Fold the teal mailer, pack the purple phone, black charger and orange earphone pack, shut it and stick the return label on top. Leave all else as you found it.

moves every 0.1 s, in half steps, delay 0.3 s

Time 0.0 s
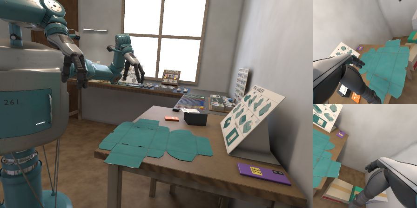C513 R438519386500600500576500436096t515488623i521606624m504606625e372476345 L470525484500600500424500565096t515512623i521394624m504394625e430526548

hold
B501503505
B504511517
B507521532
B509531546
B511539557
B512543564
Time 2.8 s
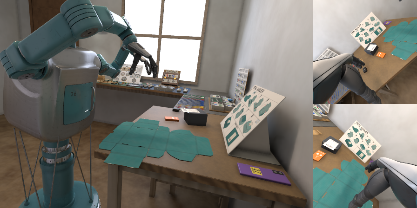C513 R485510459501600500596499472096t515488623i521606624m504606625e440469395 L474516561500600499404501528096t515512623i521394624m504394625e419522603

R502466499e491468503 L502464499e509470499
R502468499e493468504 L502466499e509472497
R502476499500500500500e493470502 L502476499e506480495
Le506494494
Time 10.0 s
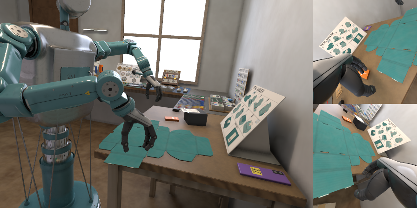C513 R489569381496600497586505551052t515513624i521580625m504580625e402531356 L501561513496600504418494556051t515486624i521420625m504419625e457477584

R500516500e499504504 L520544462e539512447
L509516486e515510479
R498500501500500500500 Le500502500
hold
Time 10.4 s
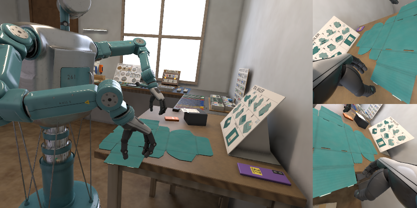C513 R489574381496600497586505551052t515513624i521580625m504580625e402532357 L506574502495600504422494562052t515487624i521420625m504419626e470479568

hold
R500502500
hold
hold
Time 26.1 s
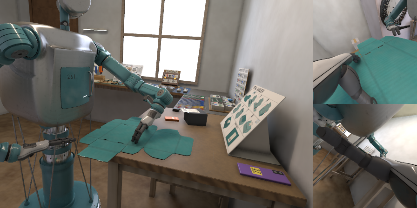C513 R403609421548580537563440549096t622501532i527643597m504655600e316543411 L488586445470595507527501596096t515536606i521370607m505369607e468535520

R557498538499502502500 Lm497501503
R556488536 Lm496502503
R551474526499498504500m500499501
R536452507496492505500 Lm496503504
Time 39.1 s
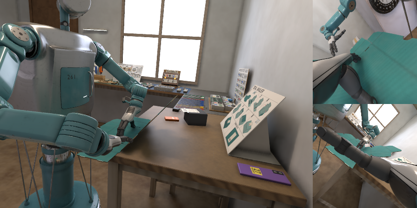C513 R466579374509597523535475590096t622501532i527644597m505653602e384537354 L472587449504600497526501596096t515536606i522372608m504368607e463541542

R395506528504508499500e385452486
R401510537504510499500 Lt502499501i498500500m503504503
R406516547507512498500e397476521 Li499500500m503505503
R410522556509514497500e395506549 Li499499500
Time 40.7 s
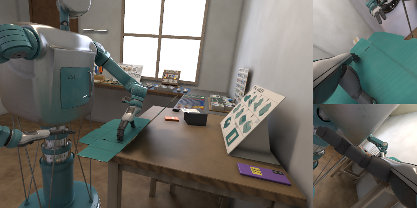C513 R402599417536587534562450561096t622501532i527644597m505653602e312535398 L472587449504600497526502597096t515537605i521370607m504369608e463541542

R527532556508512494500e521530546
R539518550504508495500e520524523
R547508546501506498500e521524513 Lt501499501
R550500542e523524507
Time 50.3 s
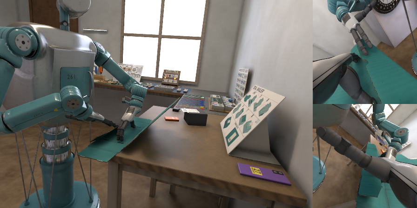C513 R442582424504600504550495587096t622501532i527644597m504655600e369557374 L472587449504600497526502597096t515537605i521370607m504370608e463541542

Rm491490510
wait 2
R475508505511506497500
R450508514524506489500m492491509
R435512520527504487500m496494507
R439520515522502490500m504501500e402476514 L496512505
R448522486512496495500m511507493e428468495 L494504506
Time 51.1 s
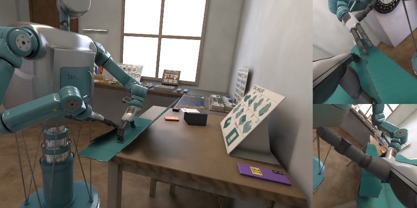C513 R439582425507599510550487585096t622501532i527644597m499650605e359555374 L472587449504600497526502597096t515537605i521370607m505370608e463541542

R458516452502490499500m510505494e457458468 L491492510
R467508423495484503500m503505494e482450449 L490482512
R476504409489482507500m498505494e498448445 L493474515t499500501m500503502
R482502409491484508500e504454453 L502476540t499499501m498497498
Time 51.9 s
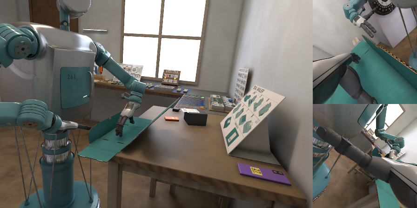C513 R422586405508598519537479591096t622501532i527644597m505656599e343539362 L472582458504600499526500596096t515537606i522370607m505372609e463538551

R500502487 L505536516
L501526502
hold
hold
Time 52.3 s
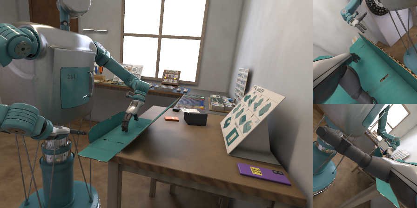C513 R421586397506598518533481593096t622501532i527644597m505656599e344536360 L474586468504600499526500596096t515536606i522370607m504370608e460538559

R524516505498498501500
R548528508498496501500 Lt500500501
R559518497 Lm500502502
R557500484 Li499500500
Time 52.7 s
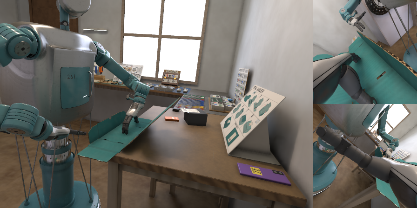C513 R422587397506598517532482593096t622501532i527644597m505656599e346537359 L474587468504600498526501596096t515537606i521370607m504369607e460538559

R558494488m499501499
R560494502m496503496
R557494520m493504494 Lm501503502
R548494534m491504494 Li501500500
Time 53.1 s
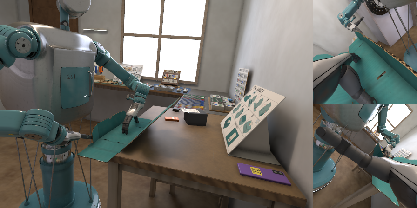C513 R433590396505598517531483594096t622501532i527644597m507656600e358543359 L474587468504600498526501597096t515537606i521370607m503368607e460538559

R536496547m492504493 Lt500499500m501504502
R523496553m497504494
R508496557m504502497 Lm501504503
R497498558m511499501
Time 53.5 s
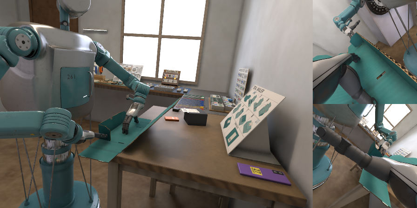C513 R444589401505598517531483594096t622501532i527644597m500659595e369547362 L475587468504600498526501597096t515537606i521370607m503368607e460538559

R489502549i501501499m508495508 Lt499499501m502505503
R485504535i502503496m502493510
R488502519i503504494 Lt500498502
R497500503i503504495
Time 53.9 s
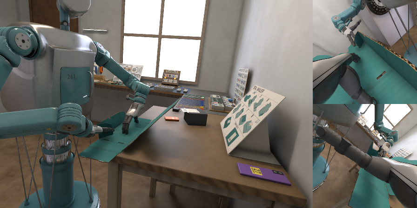C513 R445588414505598517531483593096t622501532i526644597m506659594e370550366 L475587468504600498526501597096t515537605i521370607m504368607e460538559

R515502471i503504494m499499501 Lm501505503
R526502441i502504494 Lm501506503
R512500426
R492498422498500499500i499497503e484480478 Lm501506504
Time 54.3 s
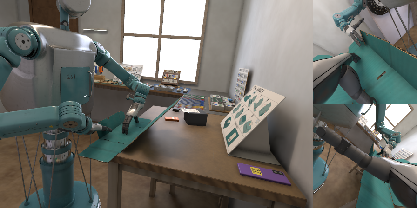C513 R444588415505598517531483593096t622501532i528647593m505654601e370550366 L475587468504600498526501597096t515537606i522370607m504369607e460538559

R483490419498502499500i498496506
R490480415500504500500i498495507 Lm501506504
R518480415500506500500 Lm501507504
R551486417
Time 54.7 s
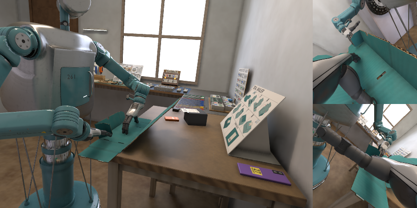C513 R446588400506598516531483593096t622501532i529647592m505654602e368546361 L475587468504600498526501597096t515537606i522370607m504369608e460538559

R573494424 L499510502
R584502436
R593514457
R594524479
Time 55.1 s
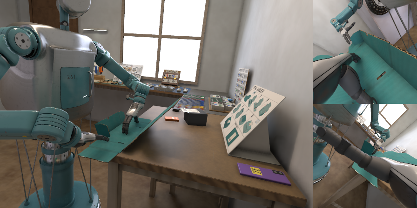C513 R451584382506598517534482592096t622501532i527644597m505654602e376543358 L475587468504600498526501597096t515537606i522370607m504369608e460538559

R562518494
R523508499 Lm501507503
Lt499498502
Lm501508503
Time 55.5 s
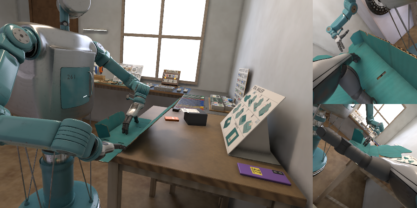C513 R470587374506598517534482592096t622501532i527644597m504654602e396542362 L475587468504600497526502597096t515537606i522370607m504369608e460538559

R502500501
R507514519 Lm501508504
R518536550500496500500
R512540562499494502500
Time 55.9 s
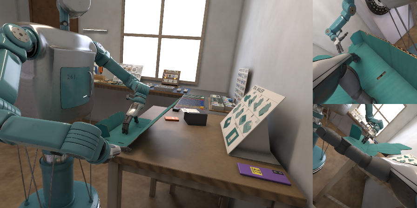C513 R471588374506598516534483592096t622501532i527644597m504654602e396542362 L475587468504600498526501597096t515537606i522370607m504369607e460538559

R496520547
R475494528500498500500
R463476518m500499502 Lm500507505
R463466520i500502497m500499501 Lt500498502
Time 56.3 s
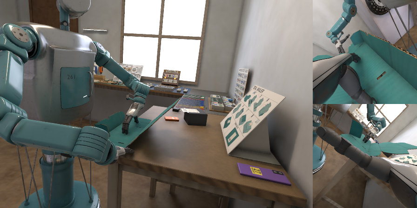C513 R473594383505599516532483593096t622501532i527644597m504654601e397545366 L475587468503600498526501597096t515537606i522370607m504370608e460538559

R465464531i501504494
R475468540
R483474547i503502496
R496482553i503500500
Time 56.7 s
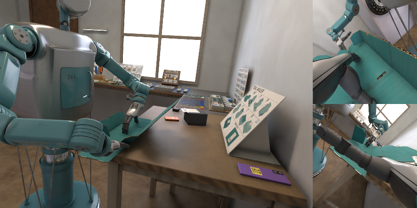C513 R466589388505599516531483593096t622501532i526644597m504653603e388546363 L474587468504600497526502597096t515536606i522370607m504370608e460538559

R512490556i502498503
R523500553i499497504m502503497
R532510545i498498503m502504495 Lm501506503
R534516533m501504495
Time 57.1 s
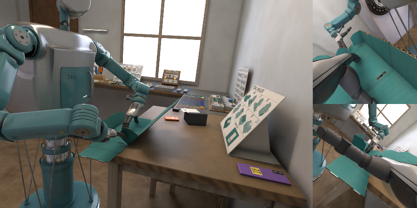C513 R463584398505599516532483593096t622501532i529646593m504652604e387548365 L474587468504600497526502596096t515536606i522370607m504370609e460538559

R530518524m499502498
R521514513m497499501
R509508505m496498502
R491496495m496499501 Lm500506503
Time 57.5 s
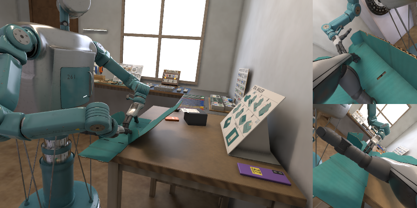C513 R469586407505599516531483593096t622501532i527644597m506656599e394550369 L475587468504600497526502597096t515536606i522370607m504370608e460538559

R466484481m496497503
R454478467m499495505 Lt500498501
R458484452m502494506
R470492443m504498503
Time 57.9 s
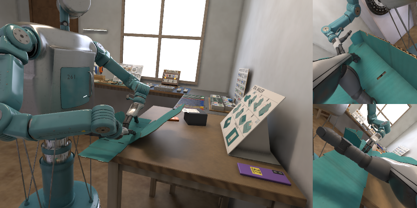C513 R469586407505599516531483594096t622501532i527644597m502655599e392550368 L475587468504600497526502597096t515536606i522370607m504370608e460538559

R475500438m502502499
R464502439500502500500m501503497
R441498446
R425494452500504500500
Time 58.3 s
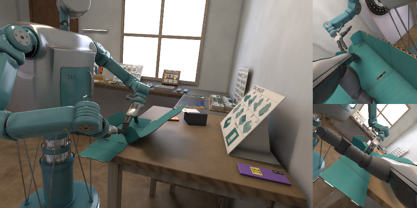C513 R461583395506598516531483593096t622501532i527644597m504651604e384546362 L474587468504600497526502596096t515536606i522370607m504370608e460538559

R422492455499504502500
R439494467
R472498483 Lt500498502
hold
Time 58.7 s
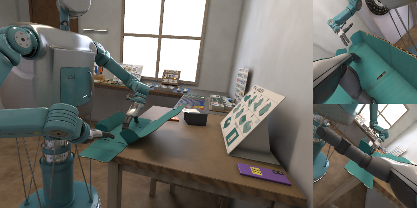C513 R448582386506598516533483593096t622501532i527644597m504653602e368541356 L474587468504600497526502596096t515536606i522370607m504370608e460538559

hold
R500500500
R493502502500502500500
R462516514506512495500
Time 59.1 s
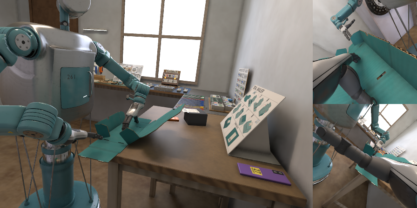C513 R442582382506599516534483593096t622501532i527644597m504653602e365539355 L474587468503600497526502596096t515537606i522370607m504370608e460538559

R427530528512520493500
R406536534515522492500 Lt500497502
R406538534515524492500
R414544534515524492500
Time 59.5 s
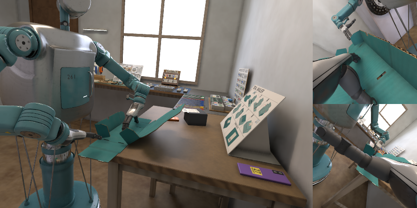C513 R437584385509598519539480590096t622501532i527644597m504653602e353539358 L475587468503600497526502596096t515537606i522370607m504370608e460538559

R425554532515524492500
R454564528515522492500
R482570524512520493500 Lm501505504
R511556520507514496500 Lt501498502
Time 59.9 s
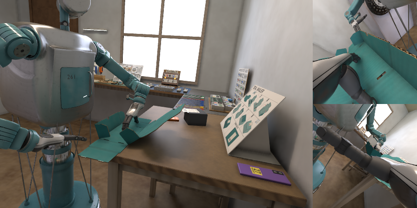C513 R419592392519594527552467579096t622501532i527644597m504653602e330539372 L474587468504600497526502596096t515536606i522370607m504370608e460538559

R530534518503508497500
R544514513
R547502510
R538482505 Lt500499501
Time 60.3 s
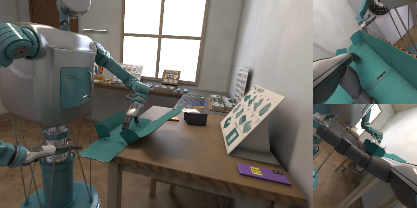C513 R418605398528591531560458568096t622501532i527644597m504653602e330546382 L475587468504600497526502597096t515536606i522370607m504369608e460538559

R527464502500498500500 Lm500506503
R526452497499490502500
R534450492497480503500m499501499
R543454488494476505500m497503497
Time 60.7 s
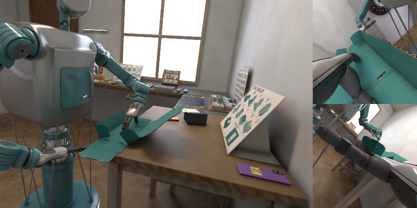C513 R426602399528591531560458569096t622501532i527644597m505653603e334548380 L475587468504600497526502596096t515536606i522370607m504370609e460538559

R550460488492474506500m497504495 Lm501505502
R554464489490474505500m497505494
R555466490492474506500m498506492
R557470497494476505500m500506492 Lm501505503
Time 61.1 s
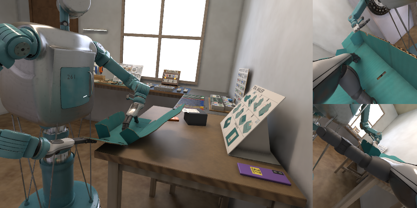C513 R432593397521593531550462578096t622501532i527643597m504652603e346547368 L475587468504600497526502596096t515536606i522370607m504370608e460538559

R558476503498478501500m502504494
R554480516500480500500m503503495
R549482530500484500500m503500499
R539488543m501497503
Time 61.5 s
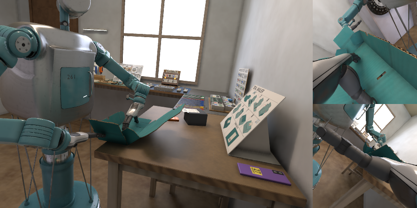C513 R445586396511595529534469589096t622501532i527643597m504656598e365547362 L475587468504600498526501597096t515536606i522370607m504370608e460538559

R524494545498496499500m498495507
R505498504496498501500m494496506
R488502457493500502500m491495506
R481514431491502503500m491496504 Lm501505504
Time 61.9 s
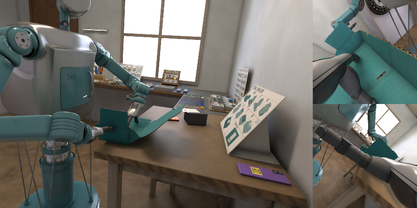C513 R453583403509595529526469591096t622501532i527643597m508653601e375549364 L475587468504600498526501597096t515536606i522370607m504370608e460538559

R480524429491502503500m495499501
R478508422m501504497
R476482413498500501500m506504496
R474468408
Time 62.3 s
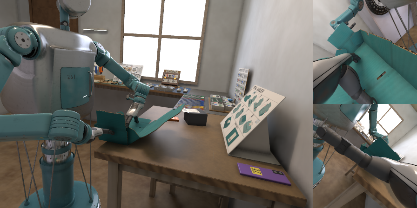C513 R450585394508597525527474593096t622501532i527643597m498649607e373546361 L475587468504600498526501597096t515536606i522370607m504370608e460538559

R476460415498500501500m504504495 L499504504
R484442451496502501500 L502472507
R492422493493502502500m501505494 L505436512504502501500
R498414529493504504500 L508408515502504501500m500499499
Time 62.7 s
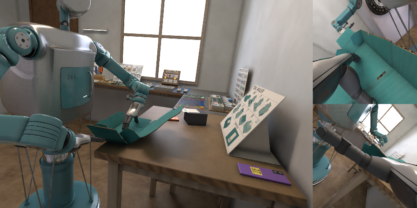C513 R444580373507597523527476593096t622501532i527643597m503652605e370539355 L475587468503600498526502597096t515536606i522370607m504370609e460538559

R504416549493504504500 L513404521t500501499m499496497
R512430562491502503500m500499500 L528424538498500501500m499496497
R519444567491502503500m500499501 L546450560495498503500
R523458568493502502500m500498503 L558476576493498504500
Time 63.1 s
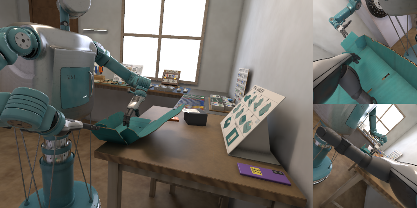C513 R443565375506598518530481593096t622501532i527643597m504656599e368532350 L476573471503600499528500596096t515535607i522370607m505373611e464531562

R526470566493500502500 L562490584492498506500
R528476565493500502500m500498502 L564498584492496506500
R528476565493500502500m500500499 L564498584493496504500e482478538
R526474566491500503500m500500499 L564498584493496504500e487478529
